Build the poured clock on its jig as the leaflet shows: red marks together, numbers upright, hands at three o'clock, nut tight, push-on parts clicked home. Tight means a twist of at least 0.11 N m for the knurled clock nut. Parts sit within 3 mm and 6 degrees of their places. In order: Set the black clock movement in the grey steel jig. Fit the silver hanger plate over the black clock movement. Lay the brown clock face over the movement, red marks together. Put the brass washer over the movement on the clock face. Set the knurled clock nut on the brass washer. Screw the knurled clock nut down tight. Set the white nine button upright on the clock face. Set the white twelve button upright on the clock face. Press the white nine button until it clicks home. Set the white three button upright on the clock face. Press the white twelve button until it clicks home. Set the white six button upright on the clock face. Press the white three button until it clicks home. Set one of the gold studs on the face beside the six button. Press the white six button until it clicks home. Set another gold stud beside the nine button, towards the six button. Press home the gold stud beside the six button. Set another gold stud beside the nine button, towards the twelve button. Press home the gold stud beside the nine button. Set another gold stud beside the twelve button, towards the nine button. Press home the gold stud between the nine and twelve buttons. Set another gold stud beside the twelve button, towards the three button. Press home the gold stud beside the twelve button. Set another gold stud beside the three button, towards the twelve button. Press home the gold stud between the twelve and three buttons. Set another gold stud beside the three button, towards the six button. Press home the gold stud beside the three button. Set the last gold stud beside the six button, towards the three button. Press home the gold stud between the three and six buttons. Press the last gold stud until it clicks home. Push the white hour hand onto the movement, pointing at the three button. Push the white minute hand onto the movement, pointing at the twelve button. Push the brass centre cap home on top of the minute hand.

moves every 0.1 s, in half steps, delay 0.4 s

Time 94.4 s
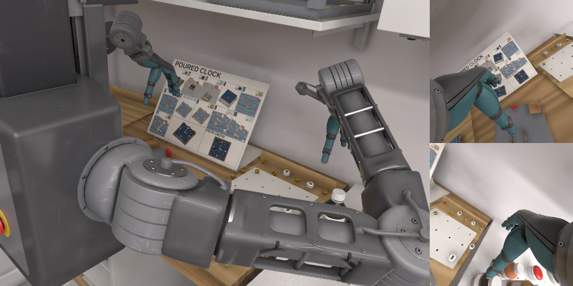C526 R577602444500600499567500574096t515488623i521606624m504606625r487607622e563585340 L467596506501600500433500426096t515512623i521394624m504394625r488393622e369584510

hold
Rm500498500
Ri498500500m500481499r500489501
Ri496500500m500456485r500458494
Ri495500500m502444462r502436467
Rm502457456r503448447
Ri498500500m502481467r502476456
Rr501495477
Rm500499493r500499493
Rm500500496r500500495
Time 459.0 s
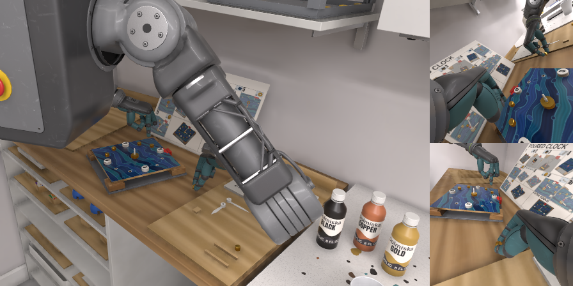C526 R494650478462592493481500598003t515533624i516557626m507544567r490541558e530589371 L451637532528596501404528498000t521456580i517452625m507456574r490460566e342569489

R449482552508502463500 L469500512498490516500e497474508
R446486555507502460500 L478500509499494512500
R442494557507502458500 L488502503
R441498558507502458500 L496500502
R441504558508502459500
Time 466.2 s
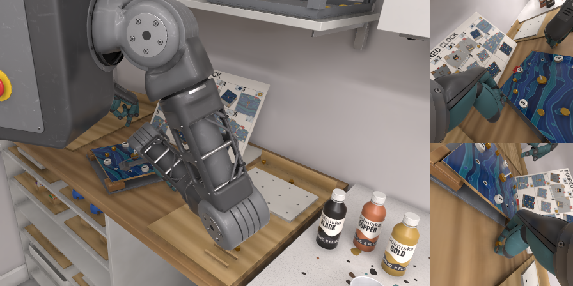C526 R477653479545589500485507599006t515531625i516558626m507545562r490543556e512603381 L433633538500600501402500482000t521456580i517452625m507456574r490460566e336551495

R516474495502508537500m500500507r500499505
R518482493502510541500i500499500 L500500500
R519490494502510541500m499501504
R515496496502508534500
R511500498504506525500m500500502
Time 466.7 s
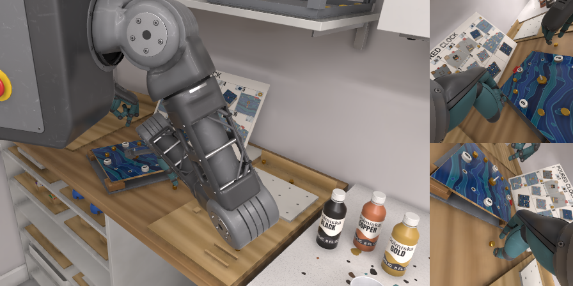C526 R478647479532595499488505599015t515526625i515568626m507543568r490540563e515601380 L433633538500600501402500482000t521456580i517452625m507456574r490460566e336551495

R507504498502504517500
R504504498500502510500m500500501
hold
hold
hold
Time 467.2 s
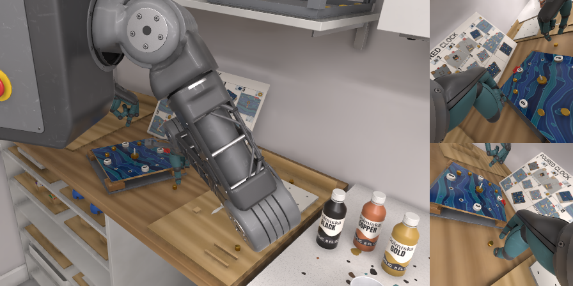C526 R481646478502600500494500600014t515527625i515567626m506543574r490540566e522595373 L433633538500600501402500482000t521456580i517452625m507456574r490460566e336551495

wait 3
R495508504
R491516506
R488524506
R488526503
R490524503
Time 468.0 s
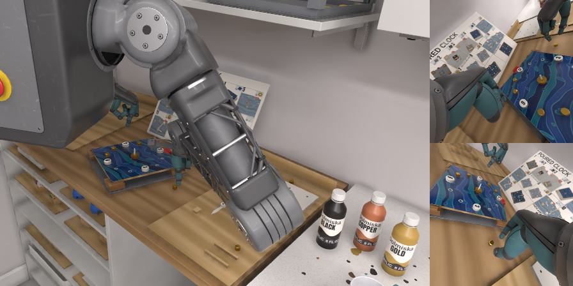C526 R481646478500600500495500600014t515527625i515567626m506543574r490540566e523594372 L433633538500600501402500482000t521456580i517452625m507456574r490460566e336551495

R494518501
R497510500
hold
hold
hold
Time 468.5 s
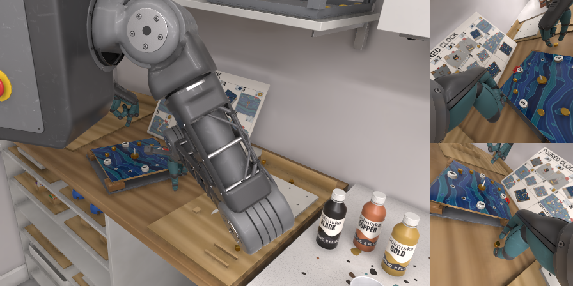C526 R478652479500600500495500600014t515527625i515567626m506543574r490540566e520597373 L433633538500600501402500482000t521456580i517452625m507456574r490460566e336551495

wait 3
R500502500t500506500i500493500
R500504500
Ri501493500
Rt500505500i501492500
Rt500505500i501493500
Rt500501500i500497499
Rt500505498i501493497m500500499
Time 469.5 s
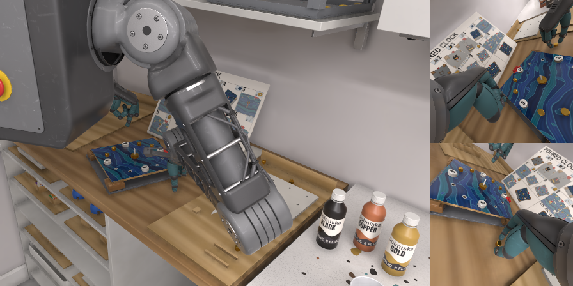C526 R478653479500600500495500600008t515531625i515563626m506543574r490540566e519597373 L433633538500600501402500482000t521456580i517452625m507456574r490460566e336551495

Rt501510497i502490496m500500497r500500497
Rt501510497
Rt500511497m500500497
Ri501490497m500500497r500500497
Rt501510497m500500497
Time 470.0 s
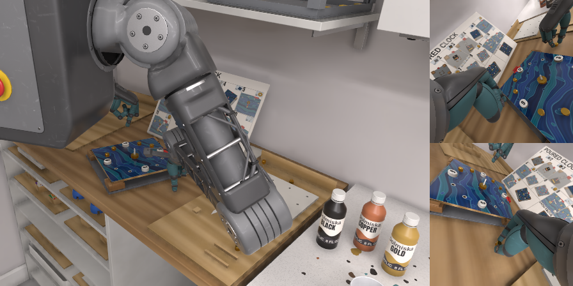C526 R478653479500600500495500600004t515532625i516558626m506543574r490540566e519597373 L433633538500600501402500482000t521456580i517452625m507456574r490460566e336551495

hold
R500490500m500500497r500501497
R499480502
R497466508
R494458518m500500497r500501498
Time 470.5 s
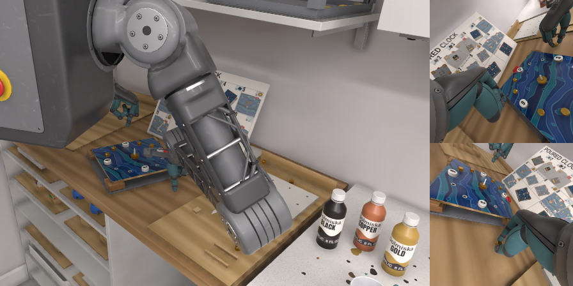C526 R478653479500600500495500600002t515534625i516558626m506544569r490540561e519597373 L433633538500600501402500482000t521456580i517452625m507456574r490460566e336551495

R486452539
R477456558
R468466576m500501498r500501499
R464478585
R465490586
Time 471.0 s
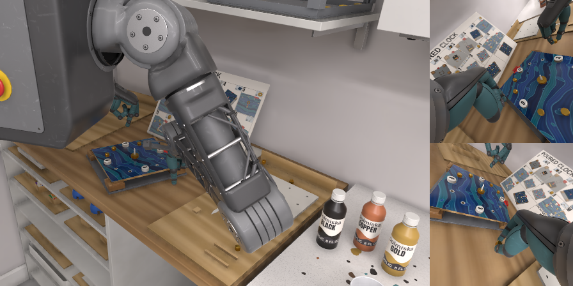C526 R477647480500600500495500600002t515534624i516558626m506544566r490541558e520597375 L433633538500600501402500482000t521456580i517452625m507456574r490460566e336551495

R469502579
R472510564
R477514550
R486516532
R493518520
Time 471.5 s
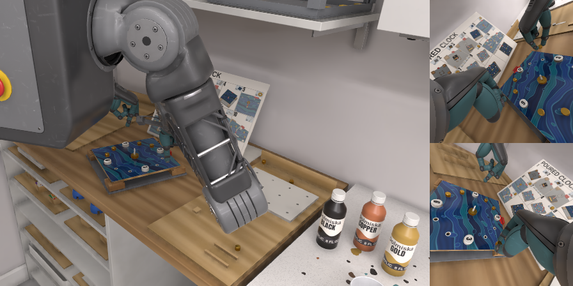C526 R470640499500600500495500600003t515534624i516558626m506545563r490542556e512603394 L433633538500600501402500482000t521456580i517452625m507456574r490460566e336551495

hold
hold
hold
hold
hold
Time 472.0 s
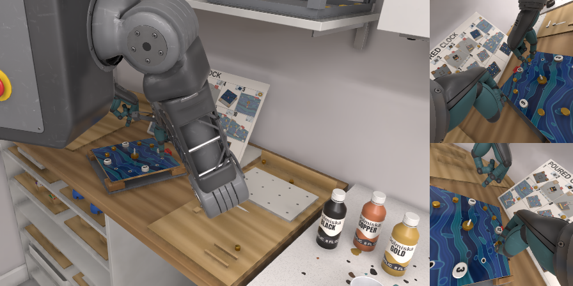C526 R465643511500600499495501600003t515534624i516558626m506545563r490543556e506605405 L433633538500600501402500482000t521456580i517452625m507456574r490460566e336551495

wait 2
R502504501
R502508501
R502510501
R500508500
R500506500
R500504500
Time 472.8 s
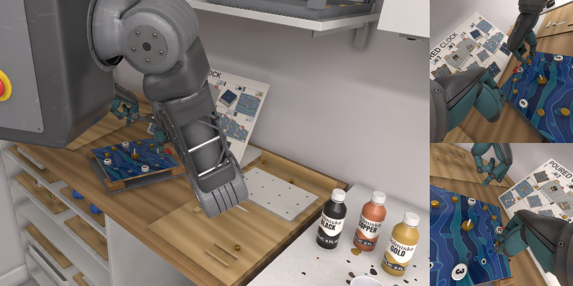C526 R465644511500600500495500600003t515534624i516558626m506545563r490543556e506605405 L433633538500600501402500482000t521456580i517452625m507456574r490460566e336551495

R500504500
hold
hold
hold
hold
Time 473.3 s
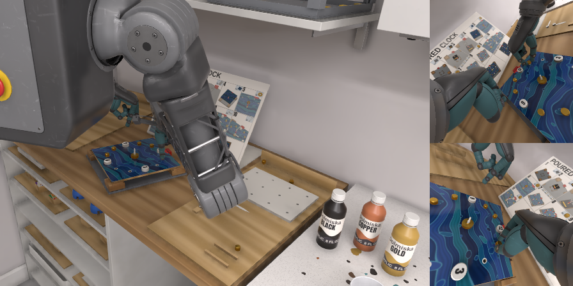C526 R466646511500600500495500600003t515534624i516558626m506545563r490543556e505605405 L433633538500600501402500482000t521456580i517452625m507456574r490460566e336551495

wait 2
R500500500t501505499i501495499
Rt499500500i500499500 L501500498
Rt500498500i500502500 L513498490500500497500
R501498498t500496500i499504500 L524494478500500493500
R510492497500498500500t500490500i499512499m500500502r500499502 L540494463502500487500
R521484496500496497500m500500504r500499505 L553496452503498482500
R540482493501492496500t500496500i499507499m500499504r500498506 L567502440504498478500
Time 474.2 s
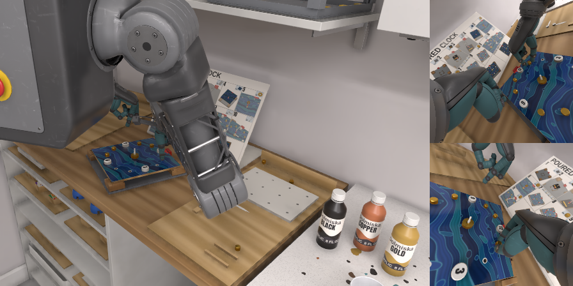C526 R466646511500600500495500600004t516533625i516558627m506545563r490543556e505605405 L433633538500600501402500482000t521456580i517452625m507456574r490460566e336551495

R558486489500486493500i500501500m500499507r500498506 L578508433505498476500e518518499
R578490483502480491500i500499500m500500504r500499505 L579518427505500476500
R592490481501478488500m500501504 L579524431505500476500
R601492478502476487500m500500502 L562536444503498480500
R601496478504476488500m500500502r500500501 L547542458504498485500
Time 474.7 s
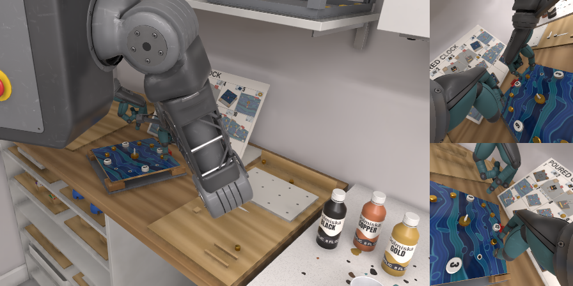C526 R470644510501600500492500600019t515524625i515570626m506544566r490541560e509604404 L445632529512599503403513481000t521456580i517452625m507456574r490460566e337553494

R604498478503476490500m500500502 L528542476503500490500
R604498478503476490500m500500502 L516534489
R606498479504476488500 L503520500
R604502478506476489500
R605504476506474489500m500500501
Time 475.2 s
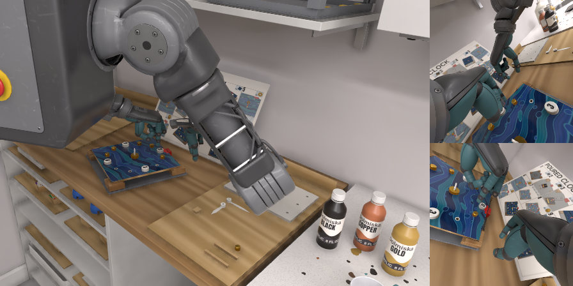C526 R493641505511599503472500596017t515525625i515569626m506544572r490540565e527594397 L462639513530595506407530481000t521456580i517452625m507456574r490460566e343568489

R604504478506474489500
R604502478507476490500 L502500501
R602504477507476490500
R600506477507476490500 L500500500
R596506479507476490500
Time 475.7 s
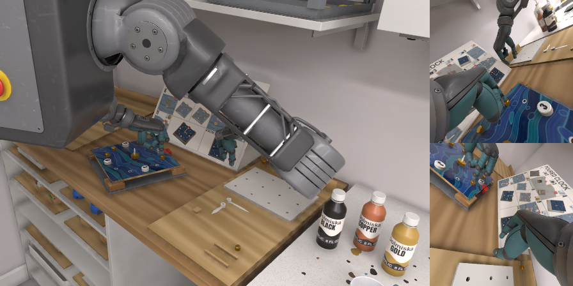C526 R520642500519598510452500588017t515525625i515569626m506544574r490540566e544578388 L464643511532594506407533482000t521456580i517452625m507456574r490460566e345571488

R593508479507478490500
R593508479508478493500
R582508481508480493500
R568510483506482495500
R548510489504486495500
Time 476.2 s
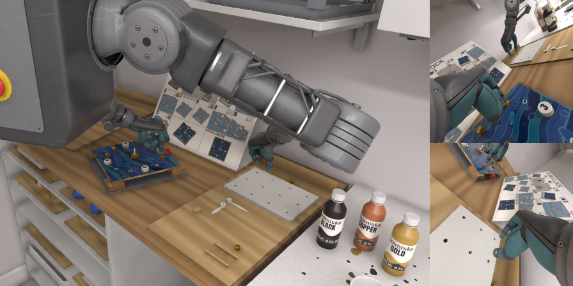C526 R546643494524595521435500576017t515525625i515569626m506544574r490540566e552563384 L465643511532594506407533482000t521456580i517452625m507456574r490460566e345571488

R532510494502492497500
R514504498
R504502498
hold
hold
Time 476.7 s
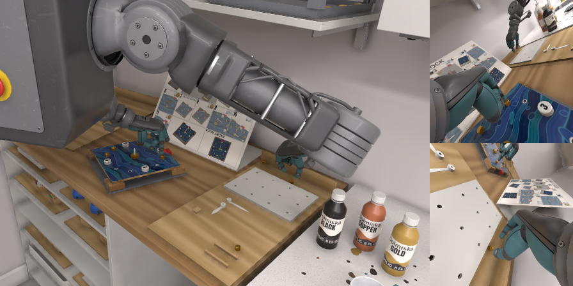C526 R566645490525592530423500564017t515525625i515569626m506544574r490540566e551565383 L465643511532594506407533482000t521456580i517452625m507456574r490460566e345571488

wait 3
R498510503 L500504500
R495518506 L500506500
R494526505 L497506500
R496526505
R499524502
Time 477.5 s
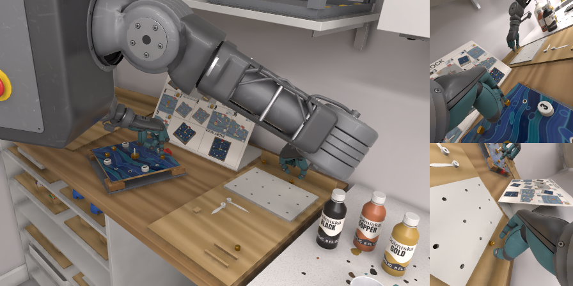C526 R568645489526592531423500563017t515525625i515569626m506544574r490540566e551566383 L465643511532594506407533482000t521456580i517452625m507456574r490460566e345571488

R500516503
R500510500
R500504500
hold
hold
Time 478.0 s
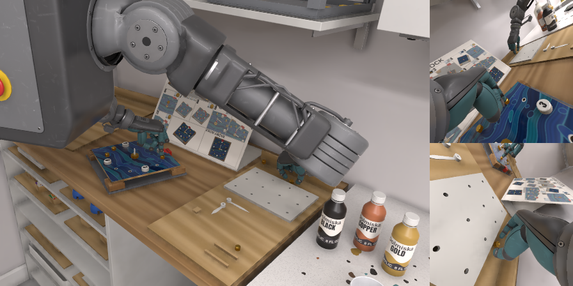C526 R567651491526592531423500563017t515525625i515569626m506544574r490540566e548571386 L464644511532594506407533482000t521456580i517452625m507456574r490460566e345571488

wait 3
Rt500506500i500494500
R502502501
Rt500506500i500494500
Rt499505500i500494500
Rt499505500i500494500
Rt500505500i501494500
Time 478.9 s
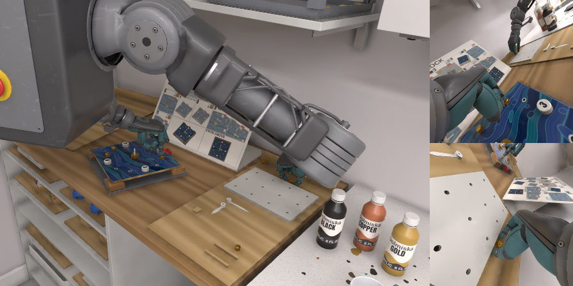C526 R567652491526592531423500563013t515528625i515566626m506544574r490540566e548571386 L464644511532594506407533482000t521456580i517452625m507456574r490460566e345571488

Ri500497500
Rt501505498i501494498m500500499
Rt501509496i501490496m500500497r500500497
Ri502490496
Rt501507498i501494498m500500497
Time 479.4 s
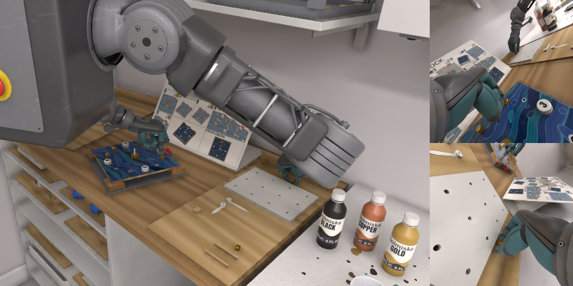C526 R567652491526592531423500563003t515534625i516560626m506544574r490540566e548572386 L464644511532594506407533482000t521456580i517452625m507456574r490460566e345571488

Rt500505499i500496499m500500497r500500497
Rm500500497
Ri501496499m500500497r500501498
Rt501505499
hold
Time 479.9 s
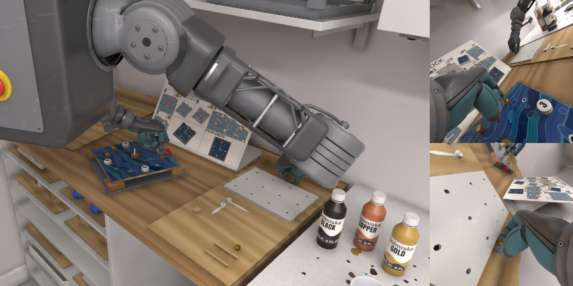C526 R567653491526592531423500563002t515534624i516558625m506544571r490540563e548572386 L464644511532594506407533482000t521456580i517452625m507456574r490460566e345571488

R500498500
R497490500 L498506499
R493482500499500502500 L497514498
R478476496492506507500 L495522496
R459476492485512514500 L490532493
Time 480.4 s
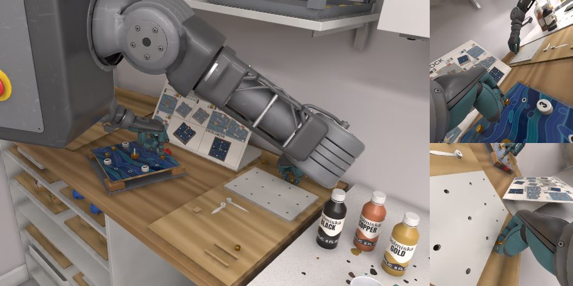C526 R567652491526592531423500563003t515534624i516559626m507544568r490541560e548572386 L464644511532594506407533482000t521456580i517452625m507456574r490460566e345571488

R437478490480518520500 L486540492i499500500
R424484488475522526500 L484546491
R412490484473524532500t501506498i500494498e512478504 L484546491
R406492482474526535500t501507498i501493498m500500499r500501499e508486503 L483544492
R404496481474528535500t501508498i501492498m500500498r500501498 L489536494
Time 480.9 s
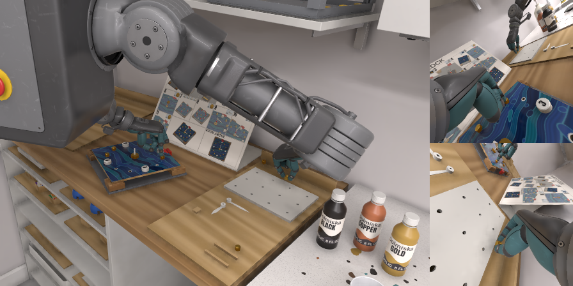C526 R561648490521595523426500567003t515534624i516559626m507544568r490541560e550567385 L464645511534594507408535482000t521456580i517452625m507456574r490460566e345572487

R404500481474528538500t501509497i501492497m500500497 L495524496i500503499
R403502483477528540500i501491497m500500497r500501497 L503512500500498507500
R404506481479528542500 L507500500i501505498
R404508481482528541500m500501498r500501498 L504492501
R407510481484528541500 L503486500i501504499
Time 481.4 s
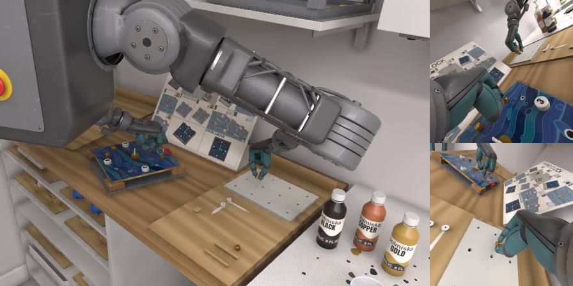C526 R537646486496600499444498583002t515534624i516558626m507544567r490542559e552563385 L463645511535593507408536482000t521456580i517449625m507456574r490460566e344572487

R413512483487526540500t501506499i501494498 L500486500i500501500
R418514483491524538500t501504499i501496499m500499502r500499501 Li500499500
R431516486493522532500m500499503r500499503 Li499498501
R444518485495518526500m500499503
R460518490496512519500m500500502e484520491 Li500498501
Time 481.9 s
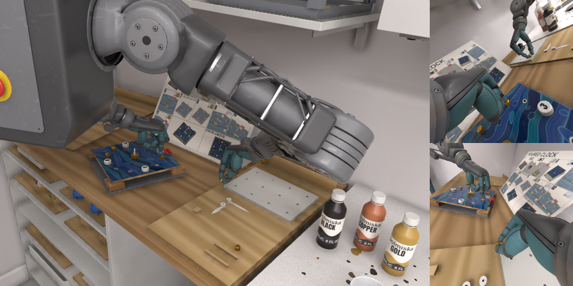C526 R511647481459591489467497594003t515534624i516558626m507545563r490543556e550568383 L465643511533594507408533482000t521456580i518454624m507456574r490460566e344572487

R475516494498508513500
R488510499
hold
Rm500500501r500499501
hold
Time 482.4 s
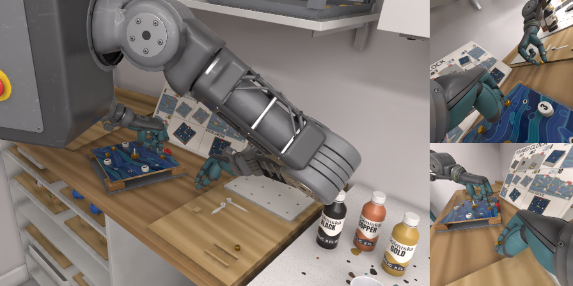C526 R495651478437577493483496598003t515534624i516559626m507544567r490542559e545575379 L464643511532594507407533482000t521456580i517453624m507456574r490460566e344572487

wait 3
R500506500
R500512500
R500514500
R500510500
R500506500
